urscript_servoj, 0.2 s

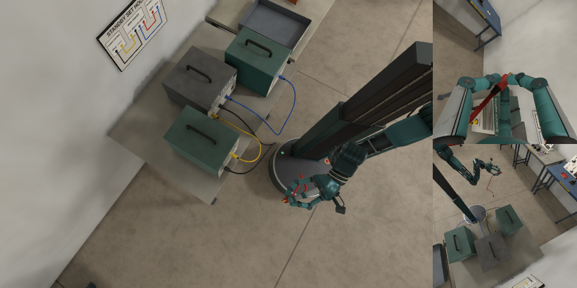R joints 57 27 136 36 -108 66, 407 -390 1323, 52 -80 -29, -65 -59 48, 15, tips 0 -17 151, 11 6 149, -16 9 151. Torso joints 838. Base. Camera 488 -619 2102, -28 -8 -96, -20 98 -3
servoj([0.9888, 0.4642, 2.3752, 0.6199, -1.8869, 1.1516])
rq_move(228)
set_thumb([0.000, -0.017, 0.151])
set_index([0.011, 0.006, 0.149])
set_middle([-0.016, 0.009, 0.151])
set_torso([0.838])
set_base([0.000, 0.000, 0.0000])

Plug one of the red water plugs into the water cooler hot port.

servoj([0.9866, 0.4663, 2.3707, 0.6182, -1.8865, 1.1523])
rq_move(254)
set_thumb([-0.001, -0.005, 0.145])
set_index([0.010, 0.001, 0.148])
set_middle([-0.002, -0.005, 0.141])
set_base([-0.031, -0.001, 0.0387])
